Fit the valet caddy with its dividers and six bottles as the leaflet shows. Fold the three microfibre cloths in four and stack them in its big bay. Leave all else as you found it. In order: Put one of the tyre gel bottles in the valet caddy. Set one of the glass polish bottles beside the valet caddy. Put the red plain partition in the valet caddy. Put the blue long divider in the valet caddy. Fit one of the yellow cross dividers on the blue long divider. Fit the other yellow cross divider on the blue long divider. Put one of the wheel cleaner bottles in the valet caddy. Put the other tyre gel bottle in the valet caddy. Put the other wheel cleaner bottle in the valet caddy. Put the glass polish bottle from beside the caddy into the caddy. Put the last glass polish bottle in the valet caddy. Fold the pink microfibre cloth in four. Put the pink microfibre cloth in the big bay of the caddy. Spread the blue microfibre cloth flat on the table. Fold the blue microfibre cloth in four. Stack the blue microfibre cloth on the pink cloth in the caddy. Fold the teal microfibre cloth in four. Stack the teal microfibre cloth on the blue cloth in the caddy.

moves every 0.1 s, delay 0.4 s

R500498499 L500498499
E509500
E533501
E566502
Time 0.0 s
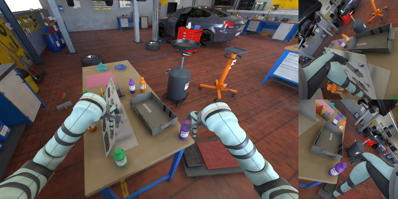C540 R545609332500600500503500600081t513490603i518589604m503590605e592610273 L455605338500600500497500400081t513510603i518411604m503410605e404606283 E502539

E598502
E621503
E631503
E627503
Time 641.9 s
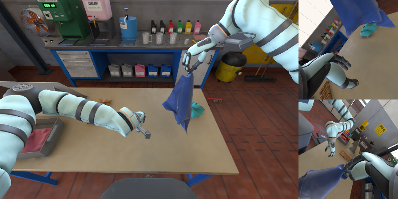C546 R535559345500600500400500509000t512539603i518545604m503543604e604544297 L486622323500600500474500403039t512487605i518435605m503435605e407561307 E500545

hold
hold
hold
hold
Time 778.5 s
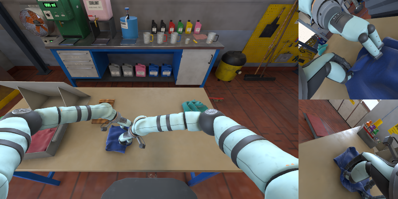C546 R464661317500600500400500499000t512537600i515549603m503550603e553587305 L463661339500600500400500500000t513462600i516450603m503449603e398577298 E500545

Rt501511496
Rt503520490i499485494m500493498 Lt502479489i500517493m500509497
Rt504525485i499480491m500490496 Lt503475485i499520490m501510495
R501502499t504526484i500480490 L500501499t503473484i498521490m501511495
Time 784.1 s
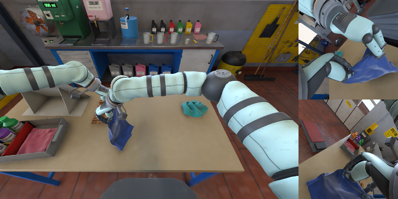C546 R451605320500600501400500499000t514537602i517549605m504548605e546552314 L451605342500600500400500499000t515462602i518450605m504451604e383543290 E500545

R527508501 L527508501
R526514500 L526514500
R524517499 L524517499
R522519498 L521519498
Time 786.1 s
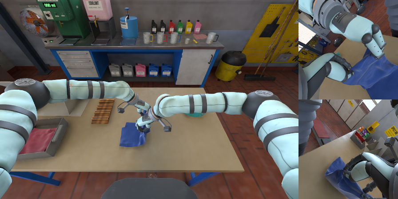C546 R491631321500600500400500499000t514537602i517549605m504548605e582568307 L490631343500600499400500500000t515462602i518450605m504451604e411558309 E500545

R520520498 L520519497e523517501
R521518498 L521519498
R522518498 L522518498
R522517498 L522516498
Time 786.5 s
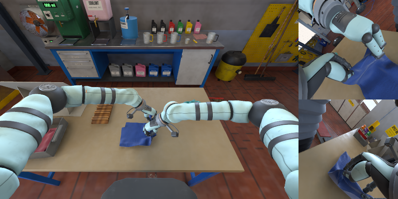C546 R500642320500600501400500499000t514537602i517549605m504548605e590574302 L500642343500600499400500499000t515462602i518450605m504451604e422567311 E500545

R523516497 L523516497
R523515497 L523514497
R522512498 L522511497
R519509498 L520508498
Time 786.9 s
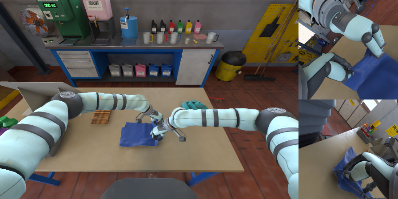C546 R509650320500600501400500499000t514537602i517549605m504548605e594577298 L509650342500600499400500499000t515462602i518450605m504451604e430572311 E500545

R515506498 L515506498
R510503499 L510504498
R505501499 L504501499
hold
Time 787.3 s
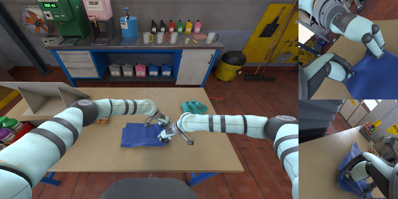C546 R519657320500600501400500499000t514537602i517549605m504548605e600580293 L519657342500600499400500499000t515462602i518450605m504451604e441579309 E500545

hold
hold
hold
R498498499
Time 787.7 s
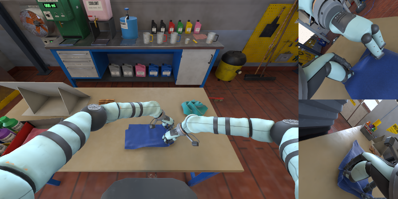C546 R524659319500600501400500499000t514537602i517549605m504548605e603580290 L524659341500600500400500499000t515462602i518450605m504451604e447582307 E500545

R497498499 L498498499
hold
L498498499
hold
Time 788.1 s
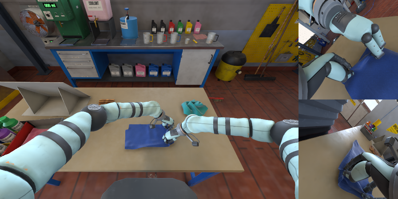C546 R524659319500600501400500499000t514537602i517549605m504548605e603580290 L524659341500600500400500499000t515462602i518450605m504451604e447582307 E500545

hold
R499499499
hold
L499499499
hold
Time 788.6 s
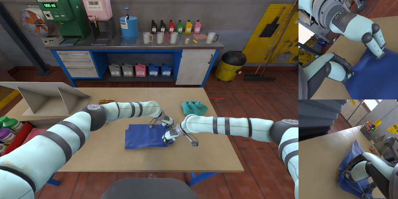C546 R524659319500600501400500499000t514537602i517549605m504548605e602581290 L524659342500600500400500499000t515462602i518450605m504451604e447582307 E500545

R500499499t504526485i499479490m500490495 Lt502475485i498521490m500510495
R501499499t501513494i500488495m500495498 L501498498t500488494i498512495m500505498
R502498499t499495501i500501499m500503500 L502498498t498507501i499500499m500497500
R502498499t499488502i500506500m501506500 L502498499t498513503i500496501m500494501
R501498499t499487503m500506501 L502498499t498514503i501495501m500494501
R501498499t499487502i500508501m500507501 L502498499t498513502i501493501m500494501
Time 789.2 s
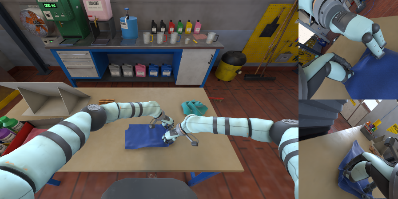C546 R524659319500600501400500499000t514537602i518549605m503548605e603581290 L524659342500600500400500499000t515462602i518450605m504451604e448582307 E500545

R501498499t500493501i500504501 L502498499t499506500
R502499499t500495500i500504501m500504500 L502498498t500504500i500495500m500496500
R502499499i500503500m500503500 L502498498i500497500
R502498499t500496500i500504500m500504500 L502498499t500504500i500496500m500496500
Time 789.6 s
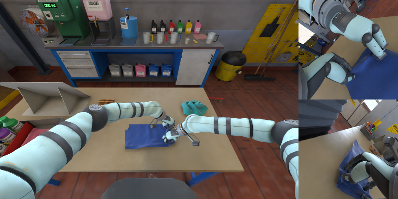C546 R525659319500600501400500499015t513526604i518554605m503554605e603580290 L525659342500600500400500499016t513474605i518446606m504446605e449582306 E500545

R502498499 L502498499t500504500i500497500
R501499499t500495500i500504500m500504500 L502499499t500505500i500496500m500495500
R501499499i500503500 Lm500497500
L500498499
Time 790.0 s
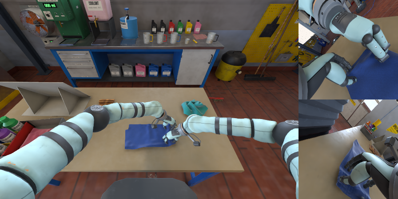C546 R526659320500600501400500499025t513521605i518558606m503558605e604580289 L526659341500600500400500499025t512479605i518441606m504442605e450582306 E500545

hold
hold
hold
hold
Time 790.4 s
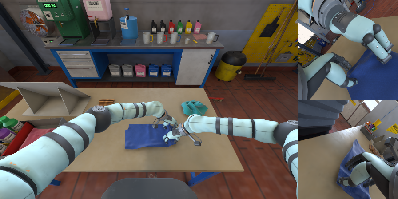C546 R527659320500600501400500499035t512516605i518563606m503563606e604580289 L527659342500600500400500499035t512484605i518437606m504437606e452583306 E500545

R499495499 L498492498t500499500
R499491499t500501500i500499500m500499500 L497485498t500498500i500501500m500501500
R499488499 L495480498i500502500m500502500
R499487499t500502500 L493477499500500499500t500497500i500503500m500503500
R499485499499500500500i500499500m500499500 L488478499t501493499i500505499m500503499
R500484499 L481481498t500498500i500502500m500502500
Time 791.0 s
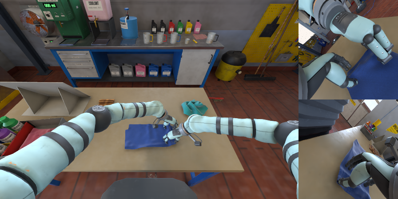C546 R527659320500600501400500499036t512515605i518563606m503563606e605580289 L527658342500600500400500499035t512485605i518437606m504437606e451582306 E500545

R499485500t500506499i500496499m500498499 L476488498t500494499i500504499m500502499
R499485502t500503500i500497500m500497500 L473493498t499500500i500501500m500502500e476491503
R500486505t501507498i500495499m500497499 L472495497t500496499i500503499
R499488507t500501500i500499500m500499500 L473495498t500501500i500500501
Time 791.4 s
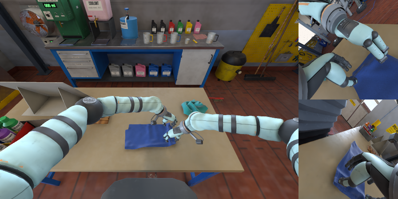C546 R527653320500600500400500499033t513517605i518562606m503562605e606575289 L523648342500600500400500499027t513480604i518441605m504440605e441574311 E500545

R499491509t500504500i500498500m500499500 L473496498t500497500i500501500
R499493511t501512497i500492498m500496499 L473496497t501492498i500505499m500503499
R498494513t500501500i500498500m500496500 L473496497t500499500i500502500m500501500
R498496513t500507498i500495499m500497499 L472496498t501494498i500505499m500503499
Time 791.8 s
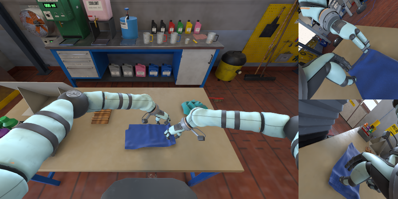C546 R528647321500600500400500499026t513521604i518559605m503560605e607573290 L514646341501600500400501499023t513478604i518443605m504442605e432570312 E500545

R498498513t499495502i500502501m500500501 L472497498t500503501i500498501m500499501
R497500512t500501500i500499500m500499500 L473498497t500496500i500502500m500502500e480497495
R497501512t501509497i499494498m500496499 L473500496t499504502i500498501m500501501
R498501513t500499500i500501500m500500501 L473501495t500499500i500502500m500501500
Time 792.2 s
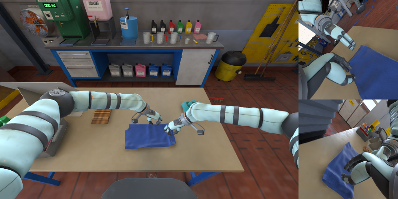C546 R527645326500600500400500499013t514529603i518553604m503556604e606572291 L502645340501600500400501499015t513473603i518446604m504443605e421569310 E500545

R498501513t500503500i500499500m500499500 L474502494t500503501i500499500m500501500
R497501512t499493503i500503502m500500501 L474502495t500501500i499500500m499500500
R497502512t500501500i500499500m500499499 L474503495i500499500m500502500
R498502512t500496501i500501501m500499500 L474503495i500501500
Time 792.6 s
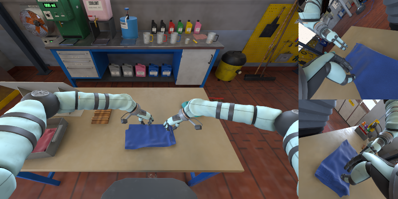C546 R527645332500600499400500499012t513529603i518552604m503555604e603573294 L490644340501600500400501499014t513472604i518447605m504445605e411567307 E500545

R498501511 L476502495t500496499i500502499
R498500510t500497501 L480501496t500499500i500501500m500501500
R499500507 L485501497t500496499i500502499m500501499
R499500505 L489501497t501491498i500506499m500503499e495498497
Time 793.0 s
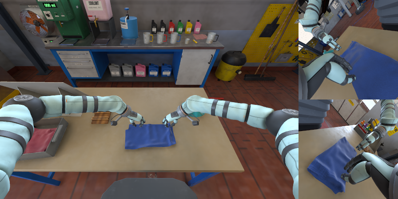C546 R526646338500600499400500499012t513528604i517552605m503554605e599575296 L478646338501600500400501499016t513474604i517446605m503445605e402568303 E500545

L494500498t501487495i500509497m500505498e498498499
Lt501489496i500507498m500504499
Lt499509502i500495501m500498501
Lt499511504i500493503
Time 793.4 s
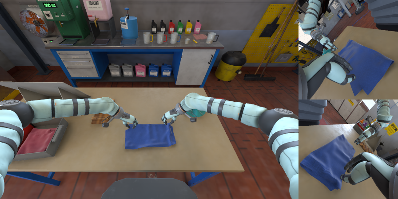C546 R525647343500600499400500499015t513526605i518553605m503553605e596577298 L469647336501600500400501499012t513472604i518448605m504447605e395569299 E500545

Li500494502
hold
hold
hold
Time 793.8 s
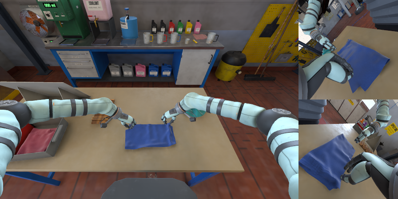C546 R525648344500600500400500499015t513526605i518553605m503553605e595577298 L467648336501600500400501499000t513464601i518453603m504451604e395569298 E500545

R501499499
R502499499 L501499499
hold
R500498499
hold
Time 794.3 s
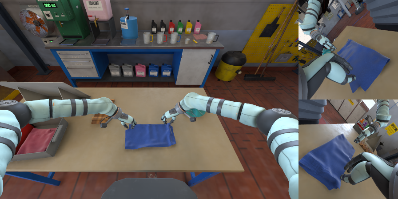C546 R525648344500600500400500499015t513526605i518553605m503553605e595577298 L467648336501600500400501499014t513474605i518447605m504448605e395569298 E500545

hold
R500502499 L500501498
R500505499 L500504498
R499507499 L501507498
R499509499 L501509498
R499510499 L501510499
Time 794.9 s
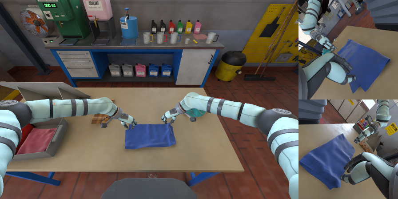C546 R525648344500600500400500499015t513526605i518553605m503553605e595577298 L468648336501600500400501499014t513474605i518447605m504448605e395569298 E500545

R499510499 L500510499
R499511500 L501510498
R499511499 L501510498501500501500
R500509499e495504501 L500509498
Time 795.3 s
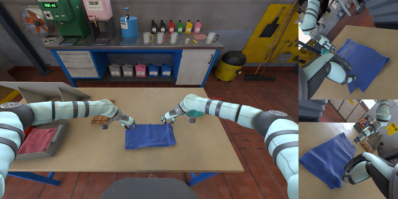C546 R525651344500600500400500499015t513526605i518553605m503553605e594580298 L468651336501600500400501499014t513474605i518447605m504448605e396571298 E500545

R499507500 L500508499
R499506500 L500506499
R499504499 L501503498
R500501499 L500501498
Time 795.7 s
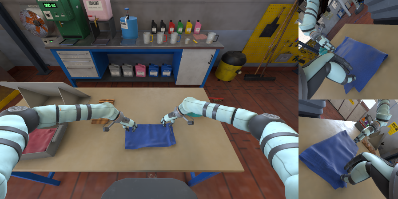C546 R525657344500600499400500499015t513526605i518553605m503553605e591583297 L468657335500600500400500499014t513474605i518447605m504448605e397576298 E500545

hold
hold
hold
hold
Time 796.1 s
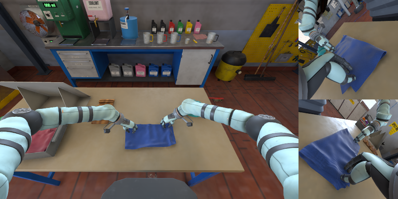C546 R524660345500600500400500499015t513526605i518553605m503553605e590585297 L468660335500600500400500499014t513474605i518447605m504448605e398577298 E500545

R500499499
L500499499
R500500499
L501499499
hold
R501500497 L501499500
R503500495 L502499501
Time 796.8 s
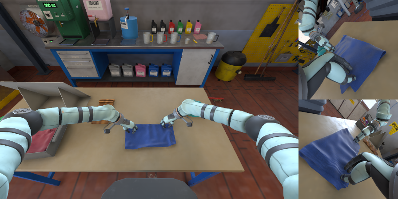C546 R524660345500600500400500499015t513526605i518553605m503553605e590585297 L468660335500600500400500499014t513474605i518447605m504448605e398577298 E500545

R504499494 L503499502
R504499494 L504498502
R504500493 L504499502
R504500493 L503499502
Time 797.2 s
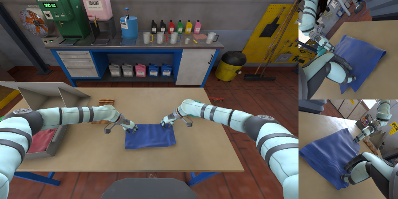C546 R524661344500600500400500499015t513526605i518553605m503553605e590585297 L468660336500600501400500499014t513474605i518447605m504448605e398578298 E500545

R504499493 L503499502
R504500494i500499500m500499501 L504499502
R504500494 L504499502
R504500494 L504499503
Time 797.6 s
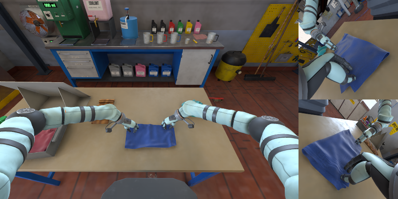C546 R526661342500600500400500499014t513526605i518553605m503553605e592585296 L470661337500600500400500499014t513474605i518447605m504448605e400578298 E500545

R505500494 L503500503
R505500493m500501500 L503500502
R503500494 L503499501
Lt500500499
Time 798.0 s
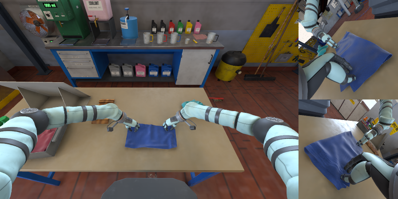C546 R528661340500600500400500499013t513526604i517552605m503552605e595584294 L472661339500600500400500499014t513474605i518447605m504448605e402579300 E500545

R500501499
Rm500501501
Ri500501500
Rm500502501 Li500501500
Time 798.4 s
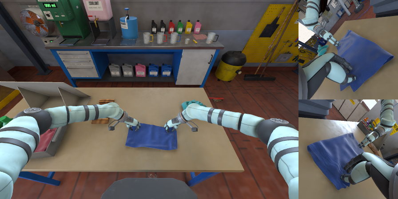C546 R529661338500600500400500499013t513526604i517552605m503552605e597584294 L473661340500600500400500499014t513474605i518447605m504448605e403579300 E500545

Lt500495499i500504499m500501500
R501500499t500499500i501501500 Lt501490498i500507498m500503499
R500499499m500503501 L500497499t501487496i499509497m500504498
R500497499t500498500 L500496500t501491497i499505498m500503499
R500495500 L499495500t500501500i500499500m500499500
R500494500i499500500m500503500 L499495499t499509503i501493502m500496502
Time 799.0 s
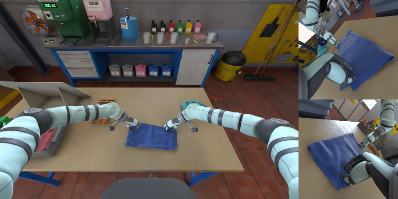C546 R529661338500600500400500499014t513526604i517553605m503552605e597584293 L473661340500600501400500499011t513472603i518449605m504448605e403579300 E500545

R500493500m500500499 L500494499t499511503i501493502
R498494500t500497500i500503500m500502499 L500494499t499510502i500492502m500495501
R496496501i500503500 L499495499499500500500t500506501
R496497501t500495500i500506500m500505500 L498496499t500506500i500495500m500495500
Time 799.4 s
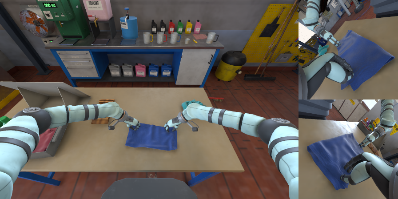C546 R529660338500600500400500499017t512525604i518553605m503555606e597583293 L472660340500600500400500499001t513465602i517453603m504450604e403579300 E500545

R496498502t500496500 L497498499t500507500i500494500m500494500
R496499501t500496500i500504500 L498500498
R497501500m500502500 L499502498
R499503499 L500502499
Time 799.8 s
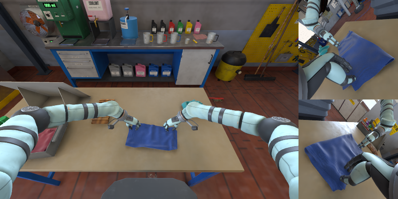C546 R528658338500600500400500499021t512522604i518556605m503556605e597583294 L472658340500600500400500499018t513476604i518445606m504445605e402578300 E500545

R500503499 L500502499
R500502499 L500502499
R500501499 L500501499
R500500499
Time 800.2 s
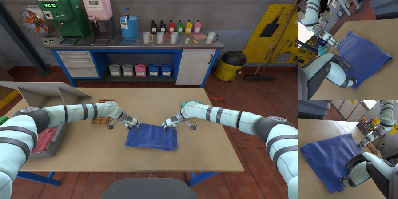C546 R527659339500600500400500499030t512518604i518560605m503560605e596583295 L472659340500600500400500499029t512482604i518440605m504440605e402578300 E500545

hold
hold
hold
R500500499 L500500499
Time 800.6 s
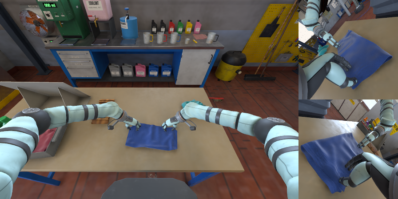C546 R527660339500600500400500499030t512518604i518561605m503561605e595584294 L472660340500600500400500499030t512482604i518440606m504440605e403579300 E500545

hold
R500500499 L500500498
R500501499 L500501498
L500500499
Rt501500500
L500500499
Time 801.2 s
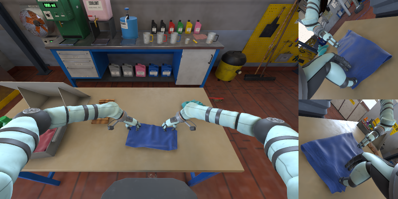C546 R527661339500600500400500499030t512518604i518561605m503561605e595584294 L472660340500600500400500499030t512482604i518440606m504440605e403579300 E500545

Rt501503500i500498500m500498500 L500501499t500498500i500502500m500502500
Rt501507499i500496499 Lt501494499i500505499
R500501499t502519495i500488497m500494498 Lt502482496i500512497m500506499
Rt503529489i499481494m500491497 L500501499500500500500t503473491i499518494m500509497
Rt503529487i499481493m500490497 Lt503472488i499519493m500510496
Rt502520490i499486494m500491497 Lt502481491m500509497
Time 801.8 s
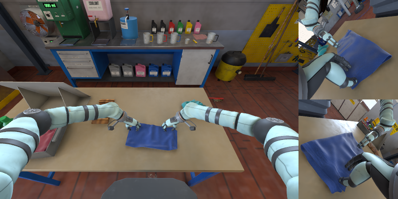C546 R527661340500600500400500499030t513518604i518560605m503560605e594585295 L472661340500600500400500499029t512482604i518440605m504440605e403580300 E500545

R500500499t501513494i500489496m500495499 Lt501488495i500510497m500505499
Rt501508498i500491498m500498501 Lt501493498i501507499m500502501
R500500499t500502500i501494499m500500501 L499500499t500498500i501505500
Rt500500501i500496500m500501501 Lt500500501i500504500m500501501
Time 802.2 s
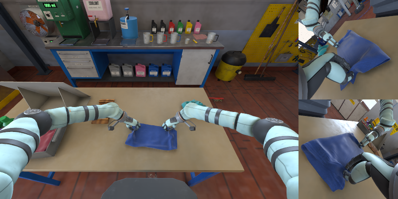C546 R527661339500600500400500499000t514538599i517549602m503551602e594585294 L472661340500600500400500499001t514464600i517451602m504449602e403580299 E500545

Rt499498501i500497500m500501501 Lt499502501i500502500
Rt499497502i500499501 Lt499502501i500501500
R501502499t499497501m500501501 Lt499502501
R501502499t500496501i501501500m500502501 Lt500503501i500499500m500500501
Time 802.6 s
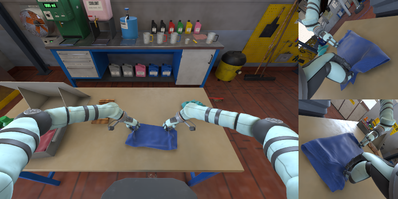C546 R527661340500600500400500499000t514537601i517549604m503549603e594585295 L472661340500600500400500499002t514465601i518452604m503449604e403580300 E500545

Rt499494502i501503501m500501502 Lt500504502i500498501
R501501498t499494502 Lt500499500i500501500
Rt500499501i500500501m500502501 Lt501492498i500505499m500501500
R500502499t501507498i500495498m500499499 Lt501488496i500507498m500503499
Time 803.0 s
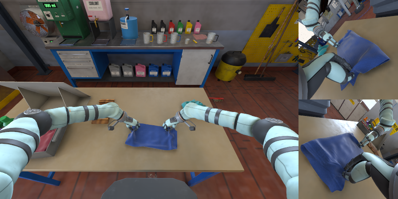C546 R527661340500600500400500499003t513534602i517548604m503550604e594585295 L472661340500600500400500499005t513468603i517452604m503450604e403580300 E500545

R500502499500500500500t502513495i499491496m500497498 Lt501487495i500508497m500504498
Rt503522490i499485494m500493498 Lt502479490i499514494m500507497
R501501499t504526486i499481491m501491497 Lt503473485i499519491m501510496
Rt504527484i499480490m501492497 Lt504472483i499521489m501511495
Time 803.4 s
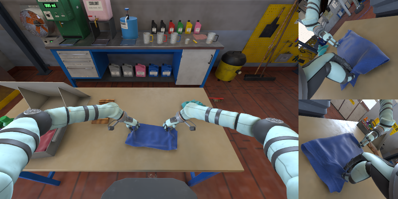C546 R527661340500600500400500499006t513531603i518549605m503550605e594585295 L472661340500600500400500499005t513468603i517452604m503450604e403580300 E500545

Rt504528483i499478489m501492496 Lt505471482
Li500522489m500511495
Rm500491496 L499501500
Rt504528482i499477488 Lt505471482
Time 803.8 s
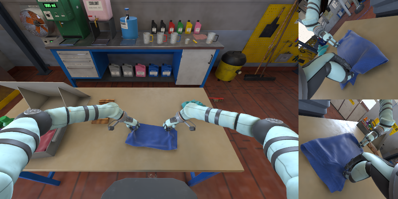C546 R527661340499600500400499500000t513537602i517547604m504546603e594585295 L472661340500600500400500499000t513465602i517453604m504451604e403580300 E500545

Rm500490495 Li499522488m500512495
Lt505470482
Rt504529482i498476488 L499500499i499523488
hold
Lt505470481m502512494
Rt504530481m501491495
